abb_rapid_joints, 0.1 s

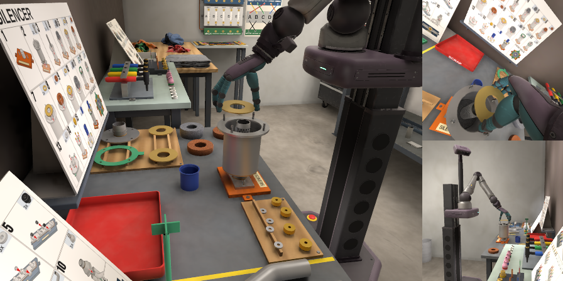R joints -82 47 -58 131 -50 -16 99, 421 166 220, 0 0 -100, 100 -3 0, 86, tips 15 -4 125, 21 97 126, 4 97 125, -13 94 122, -28 95 107. Torso joints 781. Base. Camera 601 894 469, -14 -90 -42, -99 14 2
MoveAbsJ [-82.5,47.0,-57.8,130.9,-50.1,-15.6,99.1], vmax, fine, tool0;
g_MoveTo 86.2;
Set_thumb [14.8,-4.2,125.0];
Set_index [21.3,97.3,126.1];
Set_middle [3.7,96.6,125.3];
Set_ring [-12.5,94.0,121.6];
Set_little [-28.1,95.0,107.1];
Set_torso [780.9];
Set_base [0.0,0.0,0.0];

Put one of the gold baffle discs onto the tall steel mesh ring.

MoveAbsJ [-86.4,51.6,-56.5,131.0,-45.2,-16.2,101.0], vmax, fine, tool0;
g_MoveTo 70.9;
Set_thumb [15.2,6.8,126.0];
Set_index [20.3,91.6,127.0];
Set_middle [4.0,91.7,125.4];
Set_base [0.0,0.2,0.0];
